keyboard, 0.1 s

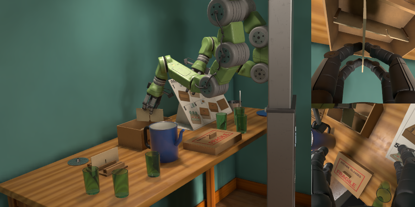R 146 406 2000, -48 83 -29, 13 39 91, 126, tips 18 -74 147, 18 74 147, -18 74 147, -18 -74 147. L -66 488 1936, -39 91 17, -42 -1 -91, 0, tips 18 7 146, 18 -7 146, -18 -7 146, -18 7 146. Base. Camera 640, -2 23 97, 100 7 0

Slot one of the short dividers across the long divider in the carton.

L> f4 e3
